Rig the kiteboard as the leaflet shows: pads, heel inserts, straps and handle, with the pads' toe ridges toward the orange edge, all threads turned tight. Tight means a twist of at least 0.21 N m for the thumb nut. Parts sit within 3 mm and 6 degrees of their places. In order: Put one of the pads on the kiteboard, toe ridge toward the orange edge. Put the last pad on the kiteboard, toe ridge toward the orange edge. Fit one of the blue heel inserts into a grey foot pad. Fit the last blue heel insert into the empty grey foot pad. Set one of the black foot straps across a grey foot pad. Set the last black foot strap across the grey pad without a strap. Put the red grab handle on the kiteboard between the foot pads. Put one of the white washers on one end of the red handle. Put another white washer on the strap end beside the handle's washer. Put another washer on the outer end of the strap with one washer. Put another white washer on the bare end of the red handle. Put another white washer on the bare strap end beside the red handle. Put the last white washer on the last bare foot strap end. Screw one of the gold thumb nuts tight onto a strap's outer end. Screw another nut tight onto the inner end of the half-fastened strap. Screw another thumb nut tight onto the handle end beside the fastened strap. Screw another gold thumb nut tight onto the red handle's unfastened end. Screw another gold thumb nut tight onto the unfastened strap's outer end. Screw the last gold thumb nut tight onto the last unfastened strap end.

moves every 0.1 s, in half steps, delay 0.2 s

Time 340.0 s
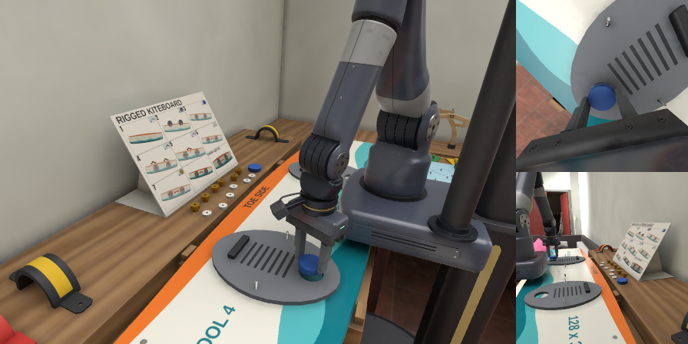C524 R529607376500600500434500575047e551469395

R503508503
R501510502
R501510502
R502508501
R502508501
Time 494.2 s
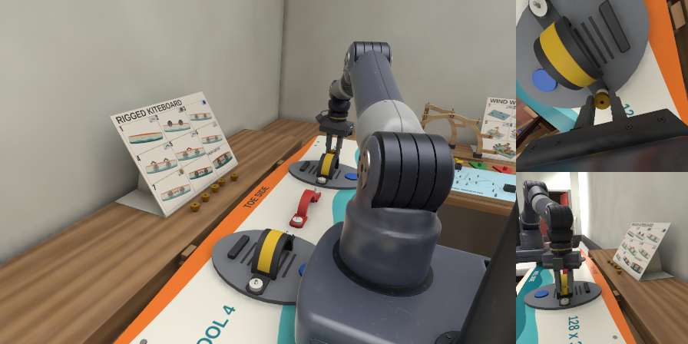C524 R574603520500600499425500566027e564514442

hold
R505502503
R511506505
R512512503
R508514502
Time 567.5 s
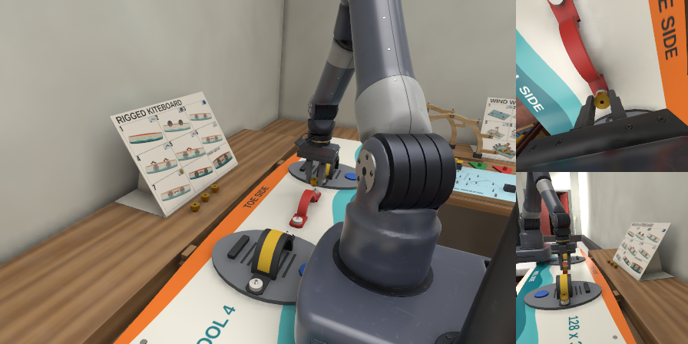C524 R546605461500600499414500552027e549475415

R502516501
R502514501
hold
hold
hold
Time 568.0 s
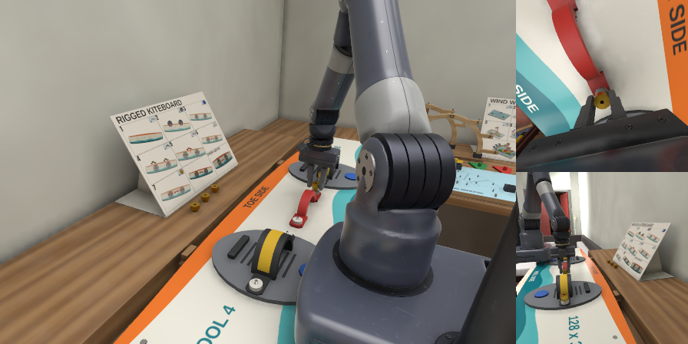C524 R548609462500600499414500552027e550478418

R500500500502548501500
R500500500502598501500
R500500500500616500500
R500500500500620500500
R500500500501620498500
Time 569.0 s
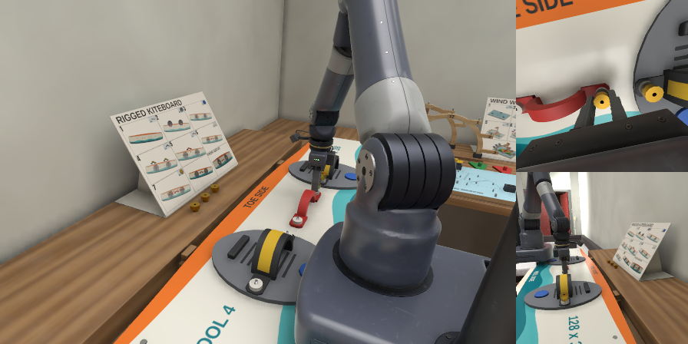C524 R548609462500600499544501590027e550478418

R501500498500620500500
R499500498500618500500
R499500498500618500500
R499500498500618500500
R499500498500618500500
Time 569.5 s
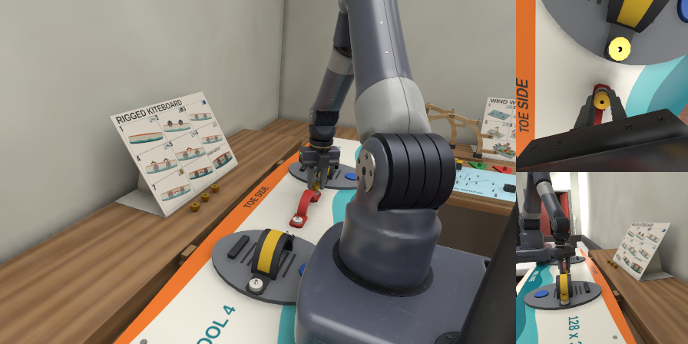C524 R548609462500600499600500501027e550478419

R499500498500618500500
R499500498500618500500
R499500498500620500500
R499500498500618500500
R499500498500616500500
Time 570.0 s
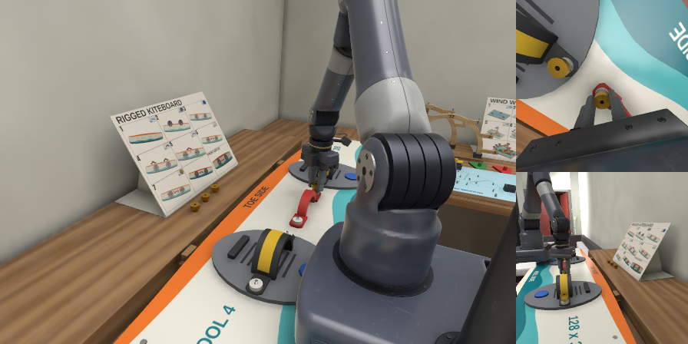C524 R548609462500600499545500411027e550478419

R498500499500618500500
R498500499500618500500
R498500499500618500500
R498500499500606500510
R498500499500522500500
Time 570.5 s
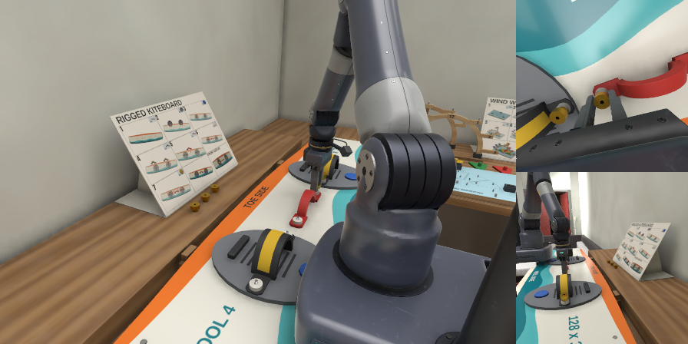C524 R548609462500600499441500420027e550478419

R498498499500432500500
R500496500500392500500
R501494498500384500500
R501496498500384500500
R501496498500384500500
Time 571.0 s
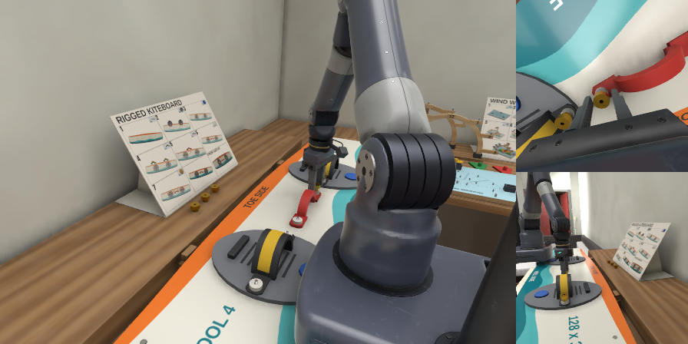C524 R547609462500600499443500418037e550478418

R500496500500382500500
R500496500500382500500
R501496498500384500500
R501498498500384500500
R501500498500382500500
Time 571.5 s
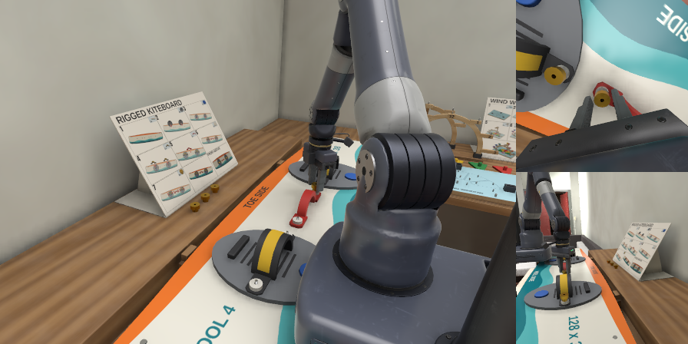C524 R547608462500600500556500417037e550477418

R500500500500384500500
R500498500500384500500
R501498498500384500500
R501500498500382500500
R500500500500384500500
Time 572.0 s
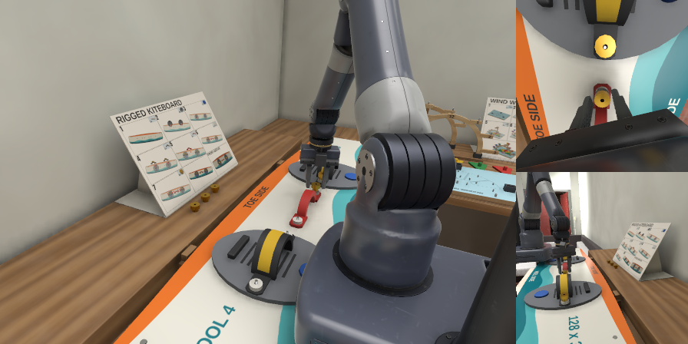C524 R548608462500600500599500512037e550477418

R500500500501384498500
R501498498501386498500
R499498498500384500500
R501500498500384500500
R500500500500382500500
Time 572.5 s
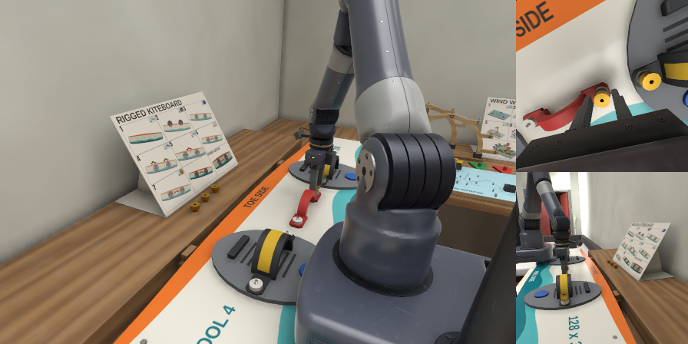C524 R548608462500600500545500589037e550477418

R500498500500384500500
R501498498500386500500
R501500498500384500493
R500500500500386500500
R498500499500390500500
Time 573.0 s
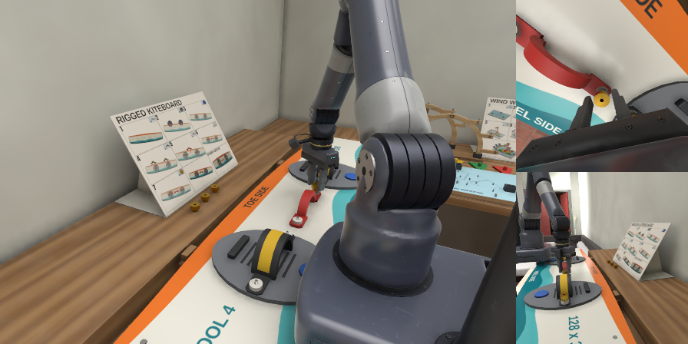C524 R548608462500600499433500575037e550477418

R499498498500432500500
R501498498
R500498500502496501500
R500500500
hold
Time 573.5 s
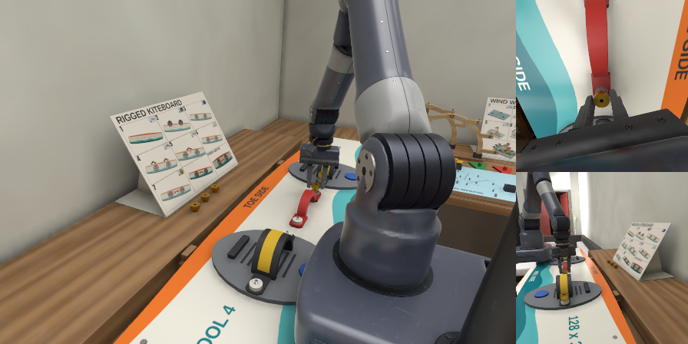C524 R547608462500600499402500521030e550477418

hold
hold
R501498498500550500485
R501498498500598500500
R501500498500616500500
R500500500500618500500
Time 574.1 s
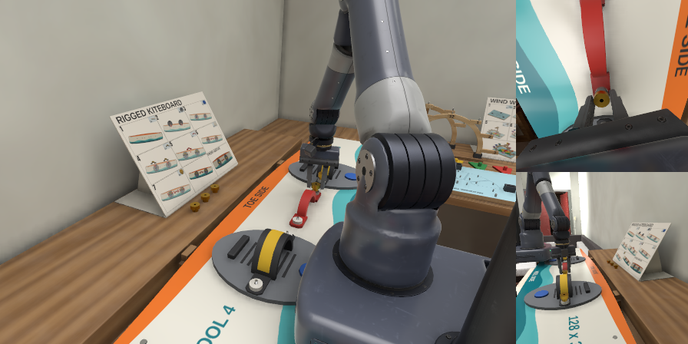C524 R548608462500600500406500535029e550477418

R500500500500618500500
R501500498500620500500
R501500498500618500500
R501500498500616500500
R501500498500618500500
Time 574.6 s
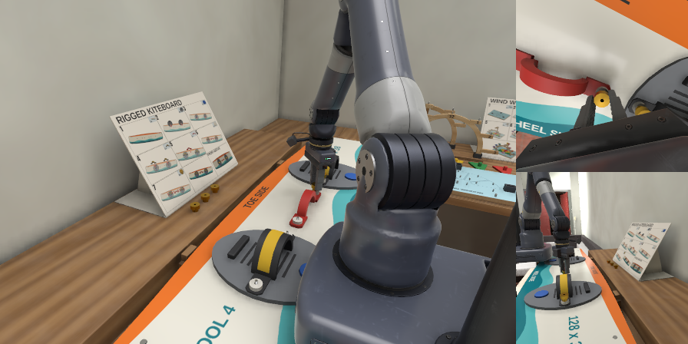C524 R548608462500600500488500599027e550477418

R501500498500616500500
R501500498500616500500
R501500498500616500500
R501500498500616500500
R501500498500620500500
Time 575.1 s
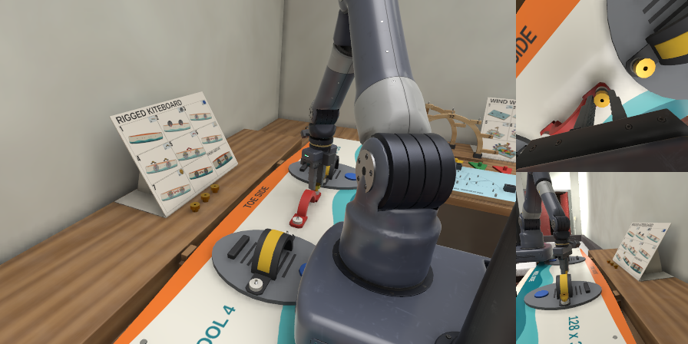C524 R548608462500600499583500555027e550478418

R501500498500618500500
R499500498500618500500
R499500498500616500500
R499500498500618500500
R499500498500620500500
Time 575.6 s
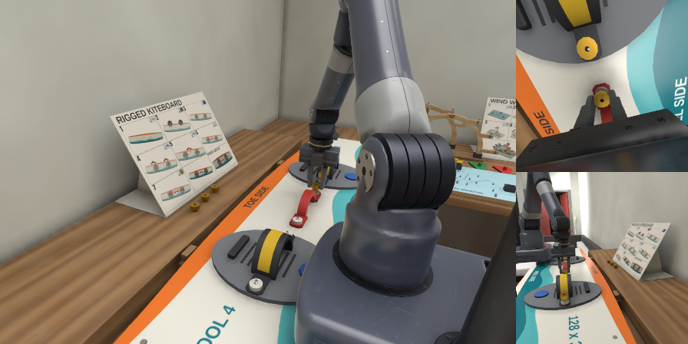C524 R548608462500600499588500452027e550478418

R499500498500616500500
R499500498500618500500
R499500498500616500500
R499500498500616500500
R499500498500618500500
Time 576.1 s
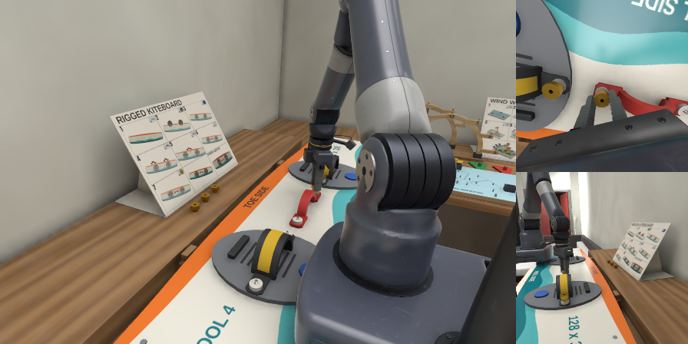C524 R548608462500600499495499400027e550478418

R498500499500618500500
R498500499500604500510
R498500499500518500509
R501500498500430500500
R501500498500392500500
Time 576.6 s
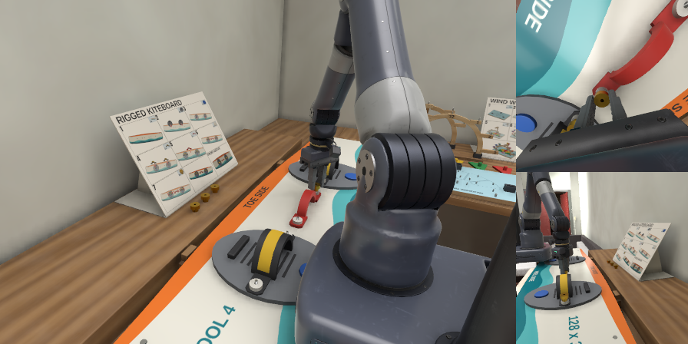C524 R548608462500600500410499456035e550478418

R500498500500384500500
R500498500500382500500
R500498500500382500500
R501500498500384500500
R501500498500384500500
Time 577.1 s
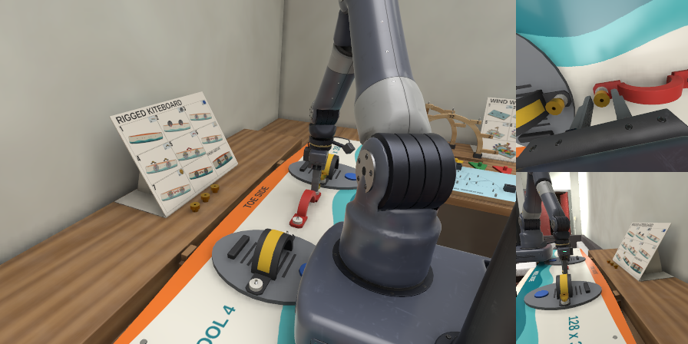C524 R548608462500600499479499402036e550478418

R501500498500384500500
R500498500500384500500
R500498500500382500500
R500500500500384500500
R501500498500384500500
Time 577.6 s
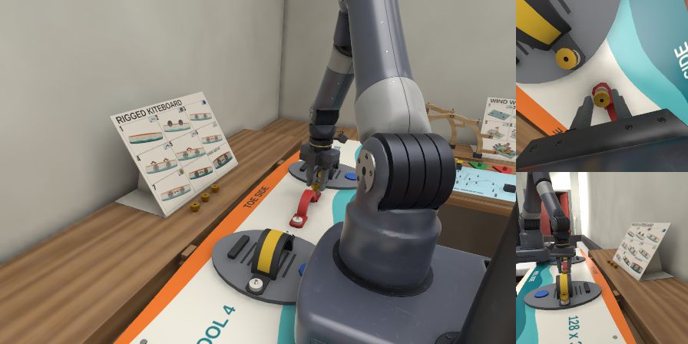C524 R548608462500600499578499437036e550478418

R501500498500384500500
R501498498500384500500
R500498500500382500500
R500498500500382500500
R499500498500384500500
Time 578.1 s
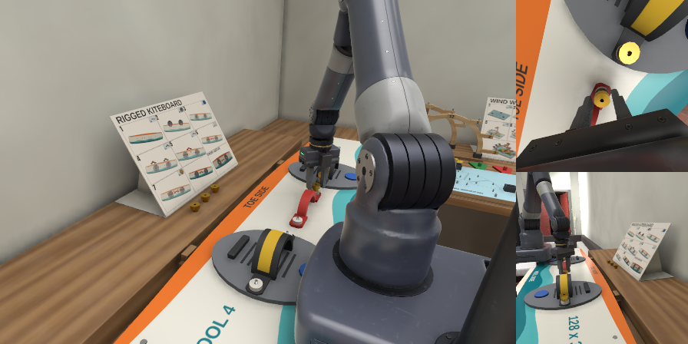C524 R548608462500600499586500551036e550478418

R499500498500382500500
R501500498500382500500
R500500500500382500500
R500498500500382500500
R501498498500384500500
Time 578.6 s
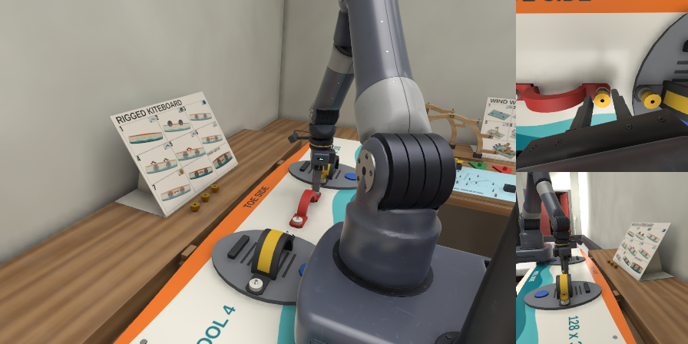C524 R548608462500600499505501600036e550478418

R501498498500384500494
R500500500500384500500
R500500500502390501500
R501500498502432501500
R501498498500474500500
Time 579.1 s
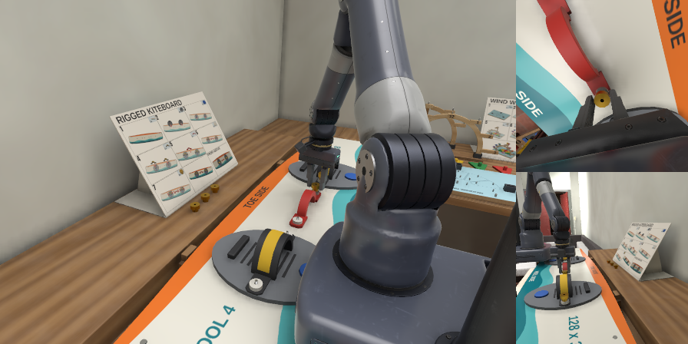C524 R548608462500600499413500549030e550478418

hold
hold
hold
hold
R501500498500550500485
R501500498500598500500
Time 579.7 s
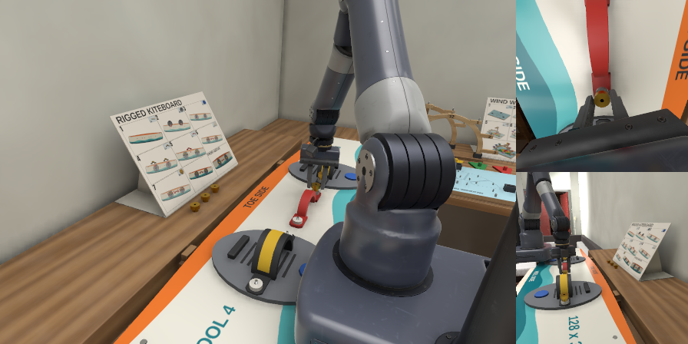C524 R548608462500600499402500521030e550478418

R500500500500618500500
R500500500500616500500
R501498498500616500500
R499498498500618500500
R499500498500616500500
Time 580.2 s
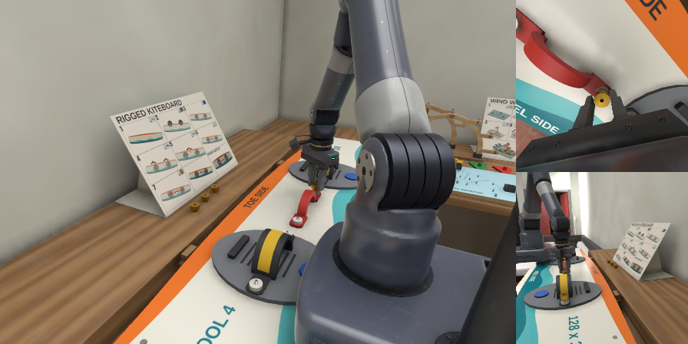C524 R548608462500600499457500590030e550478418

R499500498500618500500
R501500498500618500500
R501500498500616500500
R500500500500618500500
R500500500500618500500
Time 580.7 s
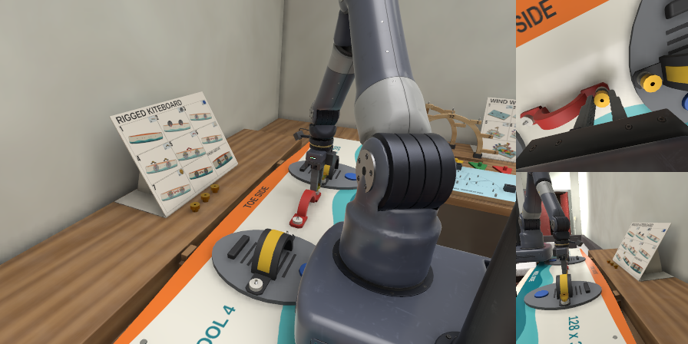C524 R548608462500600500561500579027e550478418

R500500500500616500500
R500500500500616500500
R500500500500618500500
R500500500500618500500
R501500498500618500500
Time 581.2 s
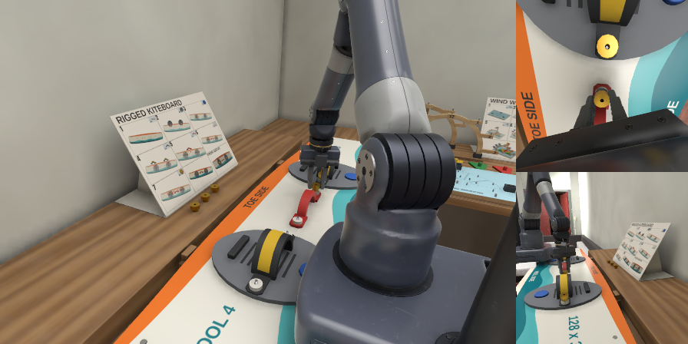C524 R548608462500600499596500471027e550478418

R501500498500618500500
R501500498500618500500
R501500498500618500500
R501500498500618500500
R501500498500618500500
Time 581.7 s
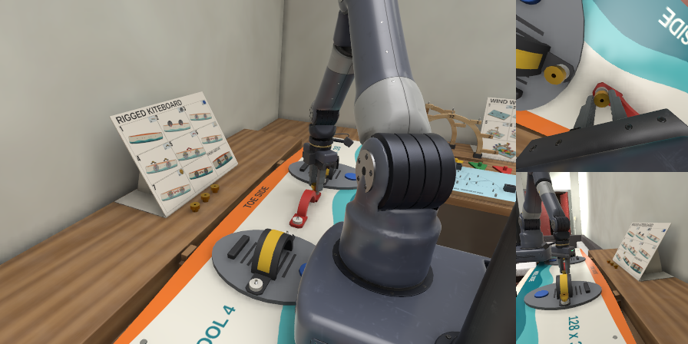C524 R548608462500600499518499402027e550478418

R501500498500616500500
R501500498500616500500
R501500498500618500500
R501500498500600500510
R501500498500518500509
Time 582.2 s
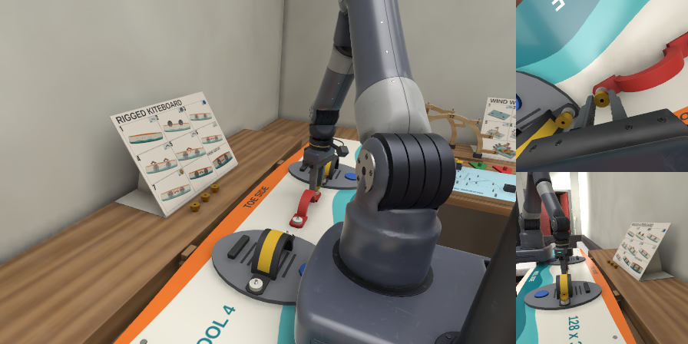C524 R548608462500600499420499440027e550478418

R500500500500432500500
R498498499500390500500
R498498499500384500500
R501498498502382501500
R501500498500380500500
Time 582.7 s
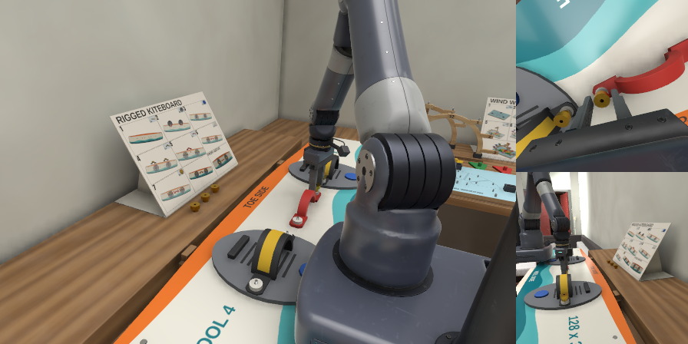C524 R547608462500600499448499415036e550478418

R500500500500382500500
R500500500500384500500
R501498498500382500500
R501498498500380500500
R500500500500384500500
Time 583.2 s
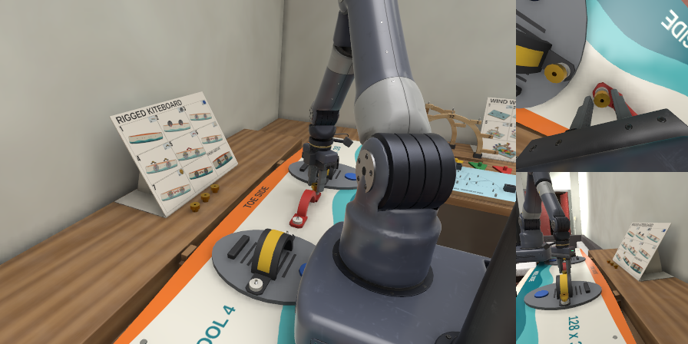C524 R548609462500600499553499415036e550478418

R500500500500382500500
R501498498500384500500
R501498498500384500500
R500500500500384500500
R500500500500384500500
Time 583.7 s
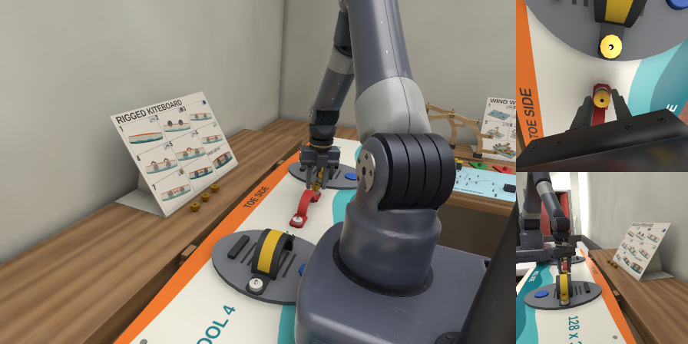C524 R548608462500600500600500509036e550478418

R501498498500384500500
R501498498500382500500
R501500498500382500500
R500500500500384500500
R498500499500382500500
